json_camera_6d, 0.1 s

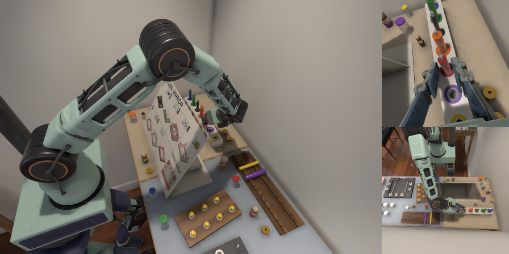R 79 -41 944, -25 5 97, 93 -25 26, 26. Base. Camera 714, 0 -71 -70
{"arm": {"position": [0.079, -0.041, 0.944], "rotation": [-0.257, -0.966, -0.021, 0.933, -0.254, 0.257], "gripper": 0.026}, "base": [0.000, 0.000, 0.000]}

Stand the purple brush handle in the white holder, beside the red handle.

{"arm": {"position": [0.083, -0.044, 0.928], "rotation": [-0.258, -0.966, -0.018, 0.932, -0.254, 0.257], "gripper": 0.026}, "base": [0.000, 0.000, 0.000]}
